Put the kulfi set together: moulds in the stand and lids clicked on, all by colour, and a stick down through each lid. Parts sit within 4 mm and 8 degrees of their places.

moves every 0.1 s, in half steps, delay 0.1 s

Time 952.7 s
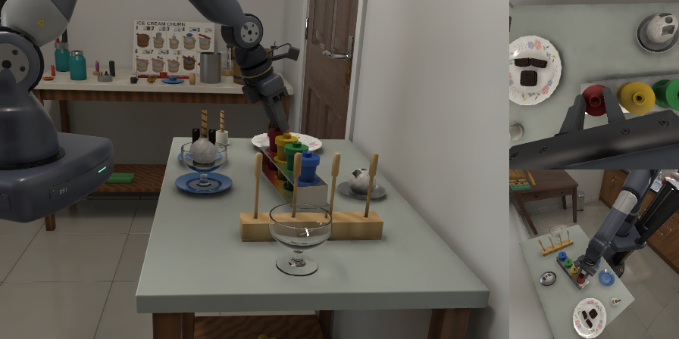C519 R517571528540590519543500410030e441457492

hold
R493472492502502499500
R487444483500506500504
R481432456500514500500
R477438430501520502500
R475448409501522502500
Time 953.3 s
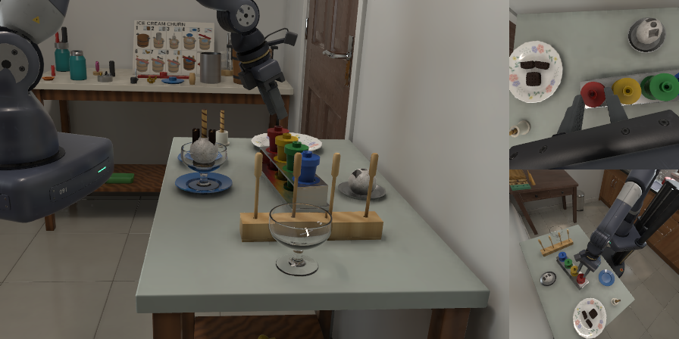C519 R515562524541589517538500407034e434452488

R475462401499522502500
R476472397499524502500
R475478393499524502500
R475484393499522502500
R477488392499522502500
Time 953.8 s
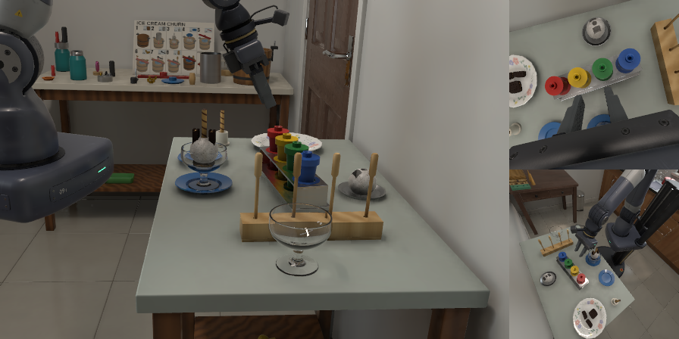C519 R508552497542590508517501401034e420444476

R479492392499524502500
R479496392499524502500
R479502392499524502500
R481506393498522501500
R486514396498522501500
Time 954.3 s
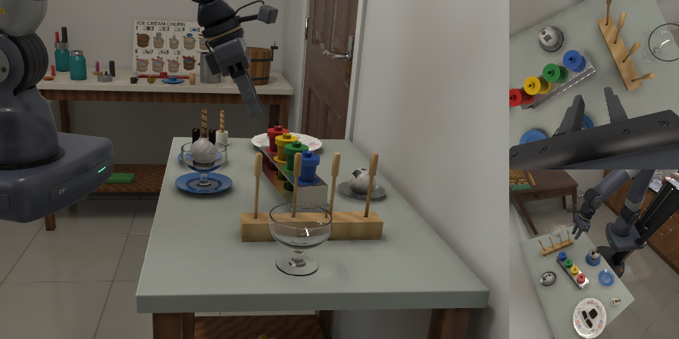C519 R501550468541591499495501400034e412442469

R491520405499520502500
R499526432499516502500
R505528459500512500500
R503518482
hold
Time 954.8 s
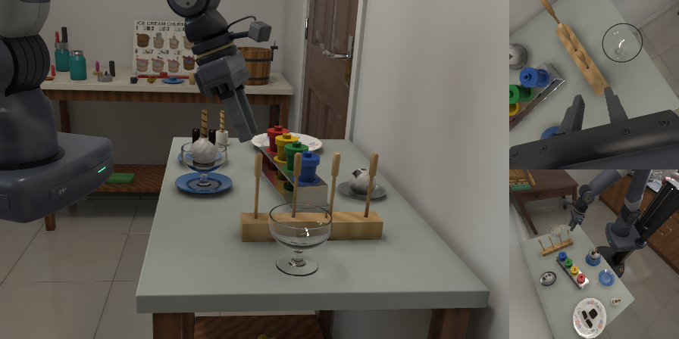C519 R499556446539592492479501402034e417443464

R500500500498500501500
hold
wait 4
R498500501
hold
hold
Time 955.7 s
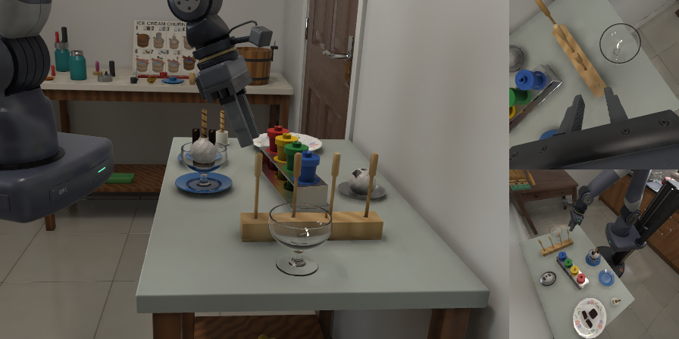C519 R499557446539592491478500402034e418443464

hold
R508516493504500499500
R516532489506500498500
R519540488504500499500
R520542490502500499494
R517538495
